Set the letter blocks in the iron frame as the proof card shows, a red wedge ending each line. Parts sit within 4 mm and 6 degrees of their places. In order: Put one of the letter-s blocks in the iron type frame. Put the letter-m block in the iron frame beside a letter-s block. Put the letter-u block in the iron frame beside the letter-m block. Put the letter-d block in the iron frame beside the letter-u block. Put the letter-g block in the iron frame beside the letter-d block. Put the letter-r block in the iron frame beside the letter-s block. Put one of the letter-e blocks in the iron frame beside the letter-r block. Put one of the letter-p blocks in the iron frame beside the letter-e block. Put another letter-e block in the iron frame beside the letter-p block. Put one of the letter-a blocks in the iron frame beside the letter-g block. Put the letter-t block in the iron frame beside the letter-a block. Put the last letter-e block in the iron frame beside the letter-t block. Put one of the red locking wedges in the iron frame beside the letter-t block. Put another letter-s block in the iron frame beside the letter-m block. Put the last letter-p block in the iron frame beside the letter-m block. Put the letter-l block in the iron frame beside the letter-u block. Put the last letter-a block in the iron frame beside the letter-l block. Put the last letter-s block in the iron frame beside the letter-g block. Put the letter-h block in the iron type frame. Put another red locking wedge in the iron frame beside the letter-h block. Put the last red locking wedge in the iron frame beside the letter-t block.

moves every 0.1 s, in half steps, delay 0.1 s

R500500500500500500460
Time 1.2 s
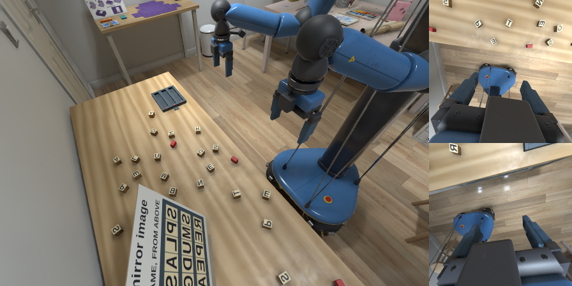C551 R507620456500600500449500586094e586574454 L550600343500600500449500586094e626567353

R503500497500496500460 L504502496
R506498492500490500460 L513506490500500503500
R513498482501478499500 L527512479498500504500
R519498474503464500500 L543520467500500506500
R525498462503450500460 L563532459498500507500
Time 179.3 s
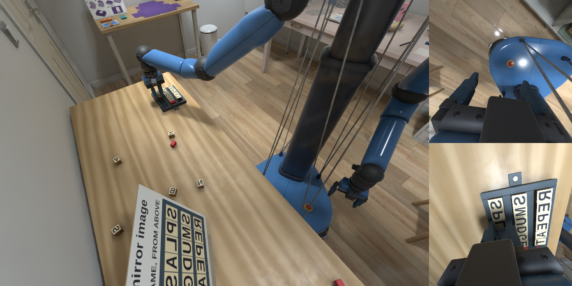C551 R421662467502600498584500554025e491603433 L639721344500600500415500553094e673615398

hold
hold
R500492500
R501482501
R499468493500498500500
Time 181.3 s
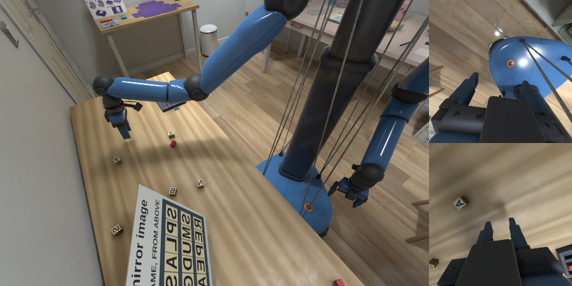C551 R400653386493600494463503593038e483601398 L639721344500600500415500553094e673615398

R477500403500454506500
R482502426500466506500
R488506453501476504500
R493508476500488503500
R497508491499496501500
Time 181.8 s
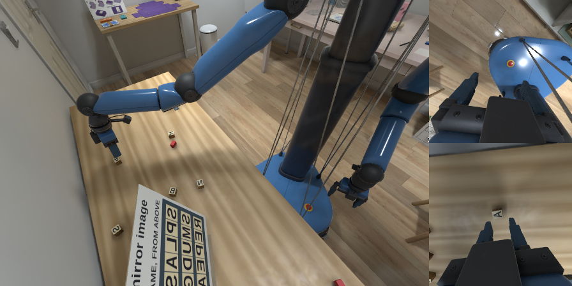C551 R396654368491599493437500578038e479595389 L639721344500600500415500553094e673615398

hold
hold
hold
hold
R500510497
R500520494
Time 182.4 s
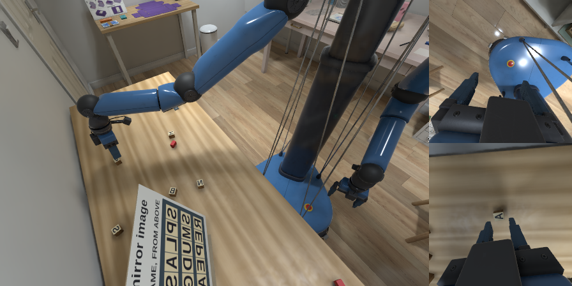C551 R396656368491599493437500577038e479594389 L639721344500600500415500553094e673615398

R499526493500498500500
R497528494
R497526497
R499520499
R500510500
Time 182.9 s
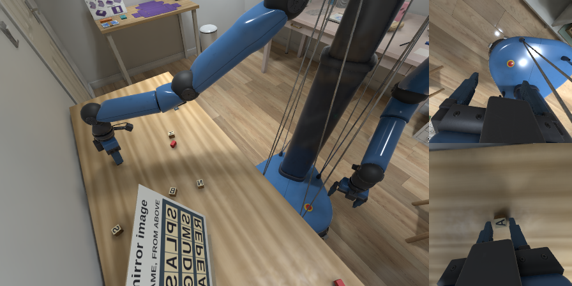C551 R395663366491599493436500577038e477592388 L639721344500600500415500553094e673615398

hold
hold
R500500500499500501477
hold
hold
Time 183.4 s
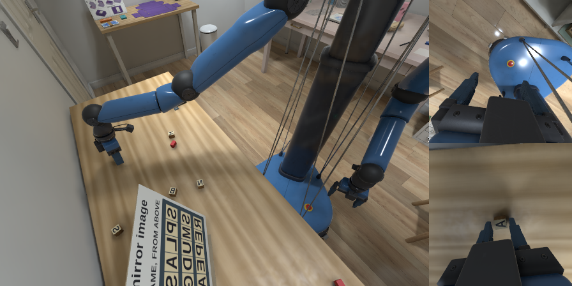C551 R395663366491599492436500577038e478593388 L639721344500600500415500553094e673615398

hold
hold
hold
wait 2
R500486500
R500470503
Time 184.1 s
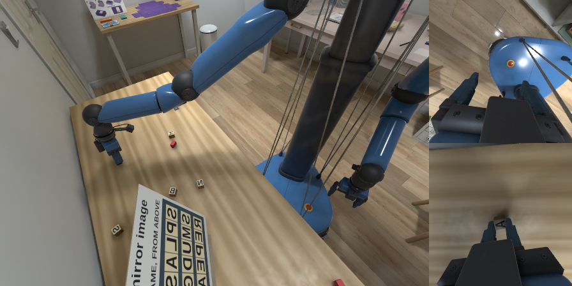C551 R395663366491599492436500577025e478593388 L639721344500600500415500553094e673615398

R503452511500506500500
R508442523500514500500
R516454546500524500500
R522474570499536499500
R529490594497548500500
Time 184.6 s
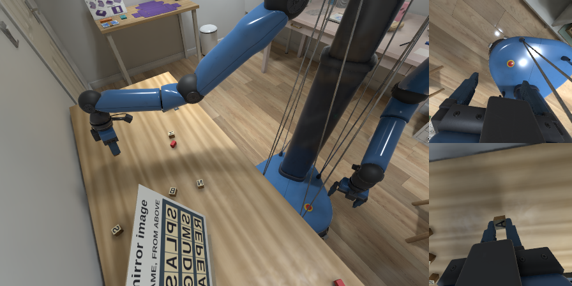C551 R398651374489599493448500585025e483601393 L639722344500600500415500553094e673615398

R533498610497556500500
R535500618494560500500
R537500620494560500500
R538500618496560501500
R537500617496562501500
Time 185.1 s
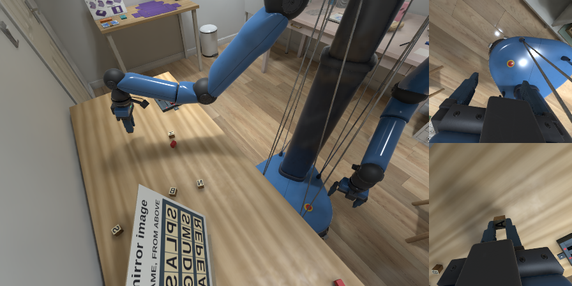C551 R407650405485599495500505600025e495612407 L639721344500600500415500553094e673615398

R538500618493562501500
R535500618494560503500
R535500618494560503500
R537500617491560503500
R536498610491556503500
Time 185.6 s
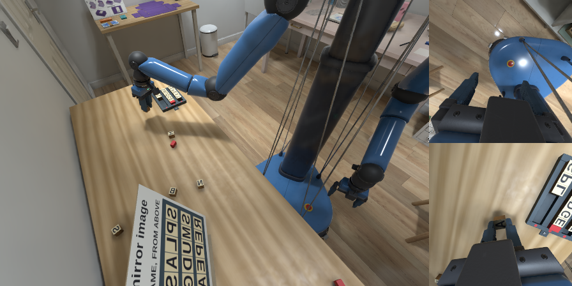C551 R417650438481598499555512582025e503616419 L639721344500600500415500553094e673615398

R532500600493550504500
R525506581494540503500
R518512557497530503500
R511516531499518501500
R504518513499508501500
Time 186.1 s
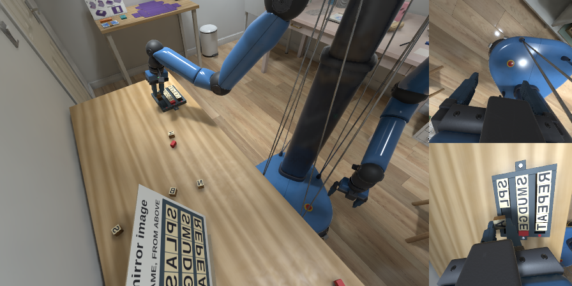C551 R425652460478598501582518554025e507617426 L639721344500600500415500553094e673615398

R501510504
hold
R500500500
hold
hold
hold
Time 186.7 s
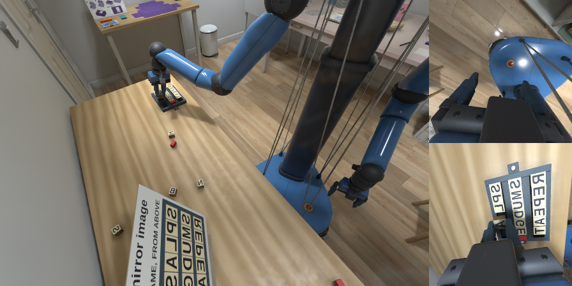C551 R425654461477597501583519552025e507617426 L639721344500600500415500553094e673615398

R499510501503500500500
R499522501
R500522500
R500516500501500501500
R501510501
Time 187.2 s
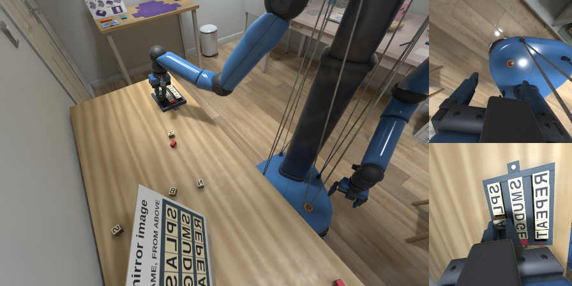C551 R425658461477597502583519553025e508617425 L639721344500600500415500553094e673615398

R504506502501500499500
R501506501504500493500
R497508500509500486500
R496512498513500479500
R494512500515500478500
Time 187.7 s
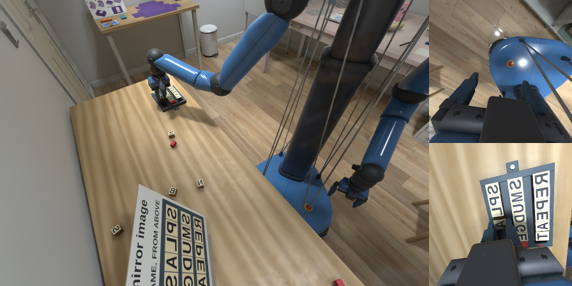C551 R424661461487599508584507553025e504616425 L639721344500600500415500553094e673615398

R496508501509500486500
R497502503
R500500503
R500500503
hold
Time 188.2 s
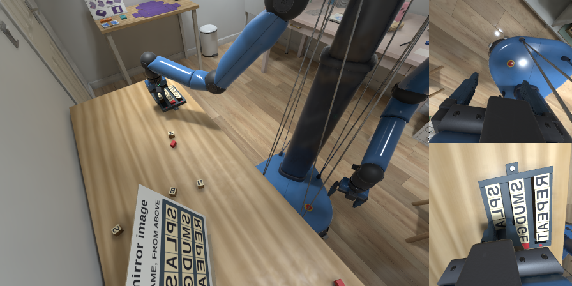C551 R424662462493599512584500554025e501614425 L639721344500600500415500553094e673615398

hold
R500500500500500500510
R500500500500500500508
hold
hold
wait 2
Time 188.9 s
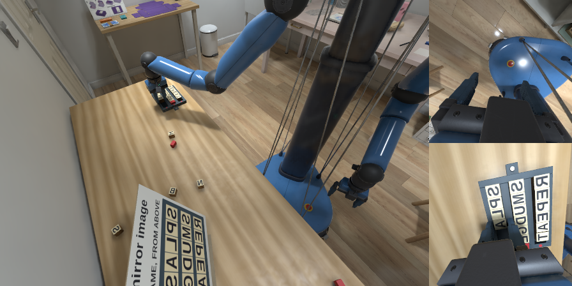C551 R424662462493599512584499554033e501614425 L639721344500600500415500553094e673615398

R500492500
R500478500
R499466493500496500500
R499460482500488500500
R500466459500476497508
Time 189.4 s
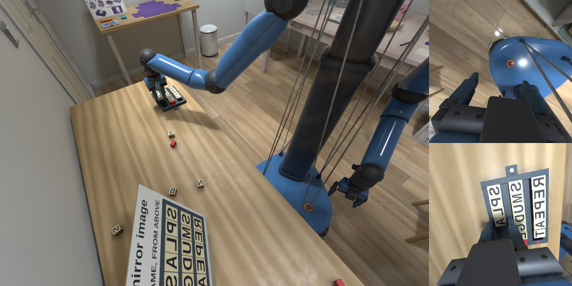C551 R424656461492599512583500556033e501614424 L639721344500600500415500553094e673615398

R499482432499462496500
R496496409499448496500
R497502390500434497500
R497502375500428497500
R497500373500426497500
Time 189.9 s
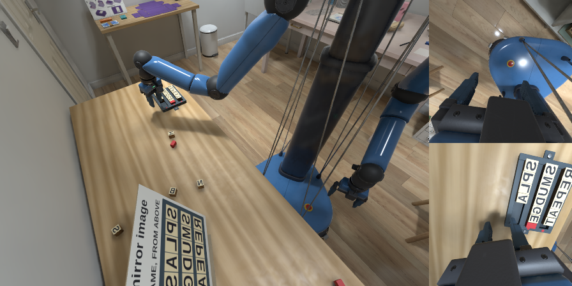C551 R423653437490599508548497588041e504617414 L639721344500600500415500553094e673615398

R495500373499424499500
R497500373500424500500
R497500373500426500500
R497500373500426503500
R495500373501426504500
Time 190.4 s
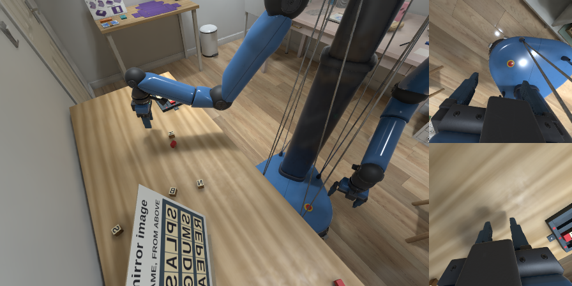C551 R422653401488599501477496597041e505619402 L639721344500600500415500553094e673615398

R496500374501426504500
R496500374501424504500
R497500373503424506500
R496498371503426509500
R497500373504426510500
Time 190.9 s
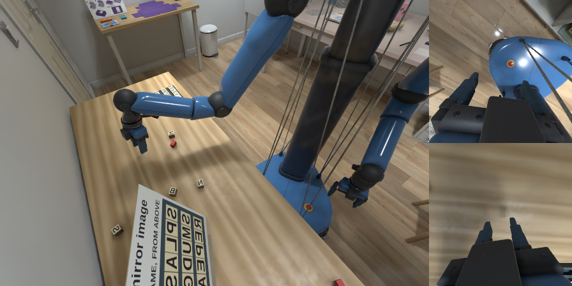C551 R421653366485599494418491557041e503616390 L639721344500600500415500553094e673615398

R496498374504426510500
R496498374504426510500
R495498373504426513500
R495500373505426514500
R497500375505428514500
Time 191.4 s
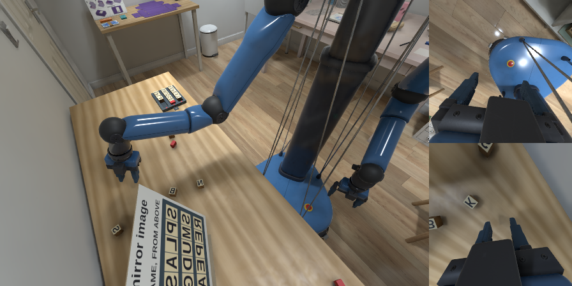C551 R420653330482597487403480488041e499608374 L639721344500600500415500553094e673615398

R497498381505432514500
R495498397505440514500
R496500418504454513500
R497504445503468509500
R499510473501484504500
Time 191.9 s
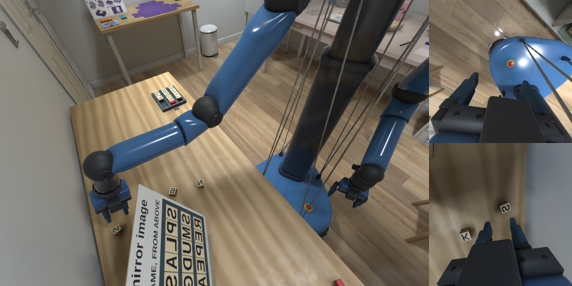C551 R419654302479596481427472438041e494597361 L639722344500600500415500553094e673615398

R497508491499494501500
R499504499
hold
hold
hold
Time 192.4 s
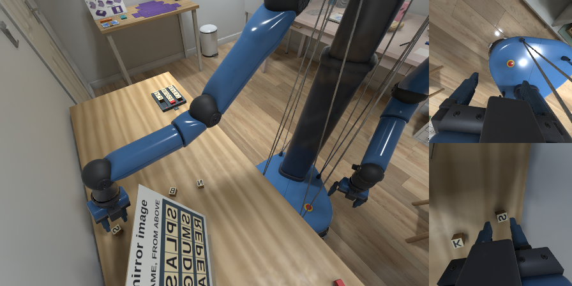C551 R419655299479596480431471434041e494596360 L639721344500600500415500553094e673615398

hold
R494510497
R490520496500502500500
R490526496
R492532494
R493528493
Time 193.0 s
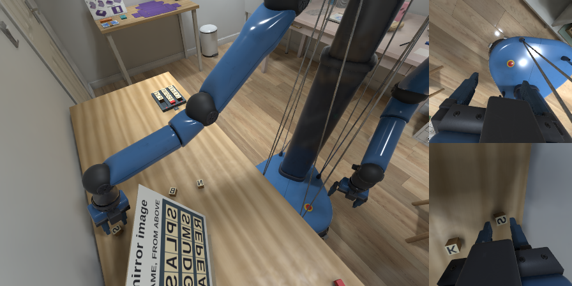C551 R417661298479596480430471435041e491591358 L639721344500600500415500553094e673615398

R494520494
R497510497
hold
hold
R500500500499500501474
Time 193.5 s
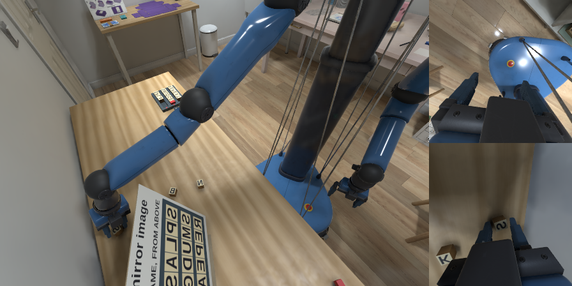C551 R416664297479596480430471435041e489587356 L639721344500600500415500553094e673615398

hold
R501500501
hold
hold
hold
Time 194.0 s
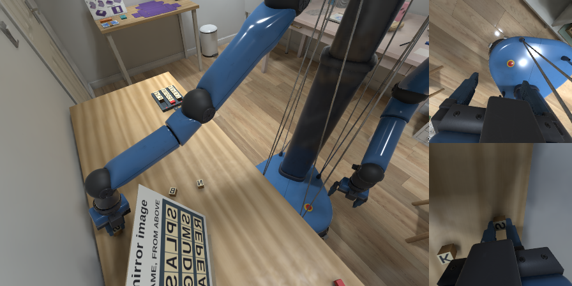C551 R416664297478595480430470435025e490589357 L639722344500600500415500553094e673615398

hold
hold
R500492500
R500474503501502499500
R500452511499508499500
R502442528497516497500
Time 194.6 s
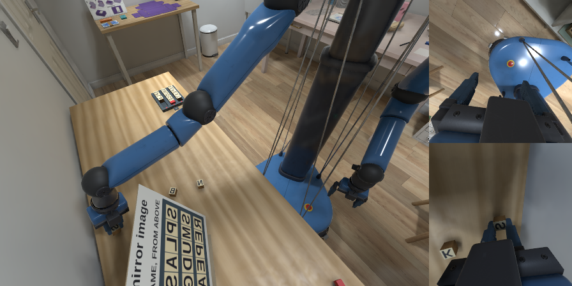C551 R416658298478596480428471437025e492592359 L639721344500600500415500553094e673615398

R504454554494530494500
R507474577492544488500
R508492601489558486500
R507498618488568484500
R510500626488574484500
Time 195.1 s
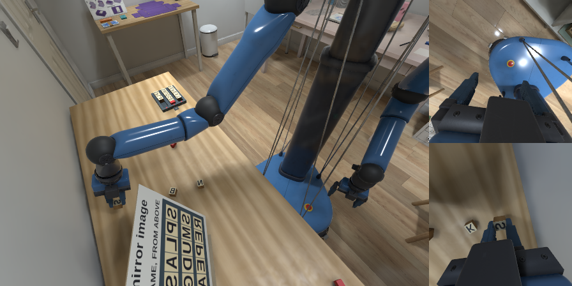C551 R418651321479596481406475478025e498607373 L639721344500600500415500553094e673615398

R510500629488574484500
R510500629488574484500
R510500626488576484500
R508502628489576486500
R510502629489574486500
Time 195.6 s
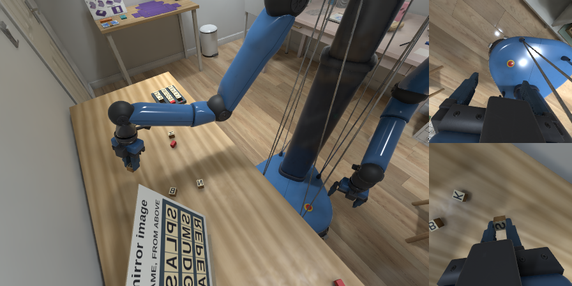C551 R421651356480597484413490548025e505617390 L639721344500600500415500553094e673615398

R510500629489574486500
R508500628489574486500
R510500626489576486500
R510500626489576488500
R510500626489574488500
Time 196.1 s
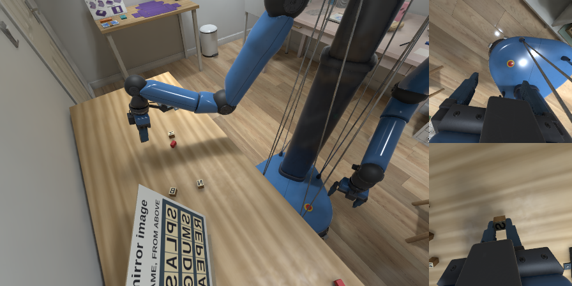C551 R423651392482597486466507594025e509621403 L639721344500600500415500553094e673615398

R510498626490574487500
R510498626490574487500
R510500626490574490500
R510500626490574490500
R510498626490574490500
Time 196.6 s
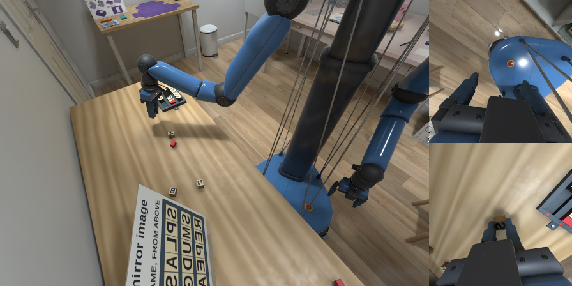C551 R426651427483598488538518591025e509620415 L639721344500600500415500553094e673615398

R510498620492570491500
R509500611495566491500
R506506588496552493500
R503510564496538496500
R502516537497522497500
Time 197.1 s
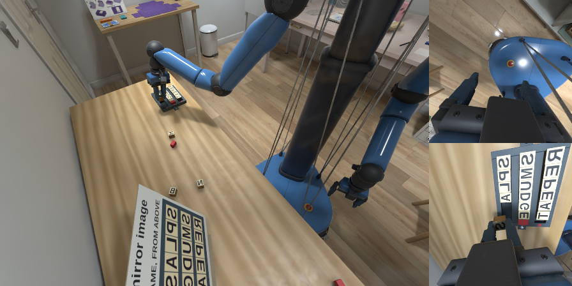C551 R428652454484598490581519556025e506616426 L639721344500600500415500553094e673615398

R501516516500510500500
R501510504
hold
hold
R500500500
hold
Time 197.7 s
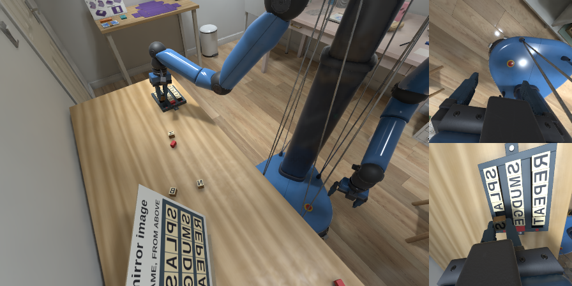C551 R429655456484598491583519552025e507617426 L639721344500600500415500553094e673615398

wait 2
R497510500501500501500
R494520500503500503500
R496520498
R500516500501500501500
R501510501
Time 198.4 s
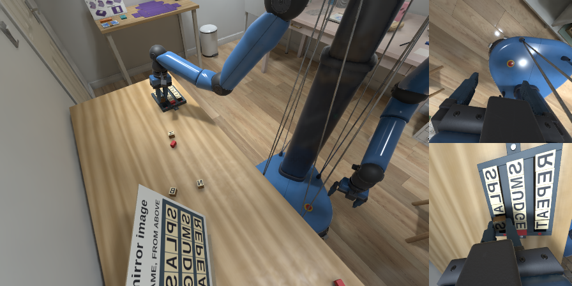C551 R428658456483598492583519553025e508617426 L639721344500600500415500553094e673615398

R503504503
R501506501504500493500
R499510499509500486500
R496512498513500479500
R496512501515500478500
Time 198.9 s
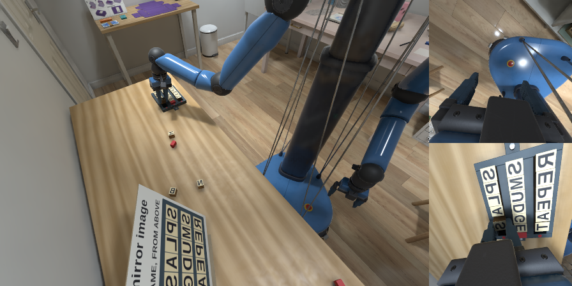C551 R428661456490599497584511553025e504615425 L639722344500600500415500553094e673615398

R496508504509500486500
hold
R499500501
hold
R499498501
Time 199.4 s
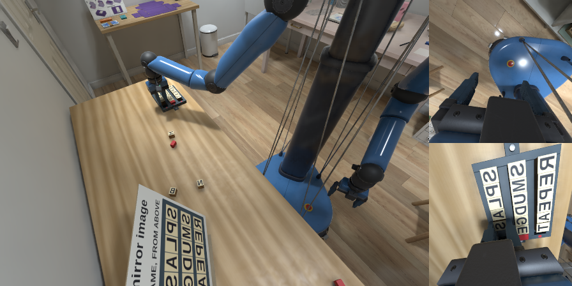C551 R427662457498600502584500554025e501613425 L639721344500600500415500553094e673615398

hold
R500500500
hold
R500500500500500500510
R500498500500500500508
hold
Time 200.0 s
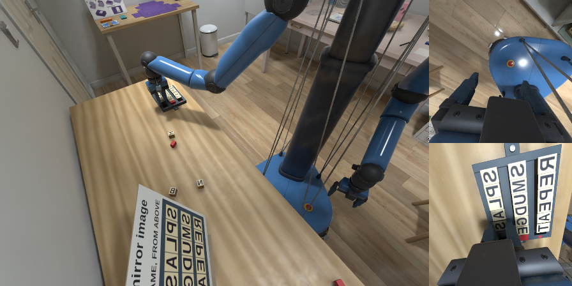C551 R427662457498600502584500554025e501613425 L639721344500600500415500553094e673615398

hold
hold
hold
R500494500
R500482500
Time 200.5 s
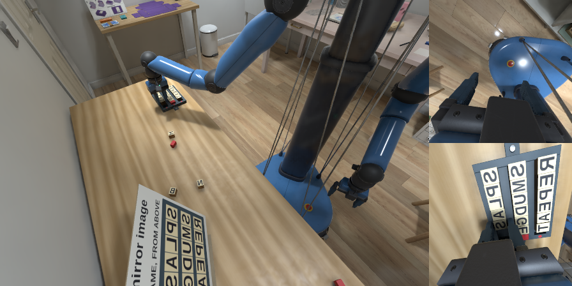C551 R427662457498600502584500554033e501613425 L639721344500600500415500553094e673615398

R503470494
R506462486500502500500
R512468469499504501507
R520484448498506504500
R530498424497510506500
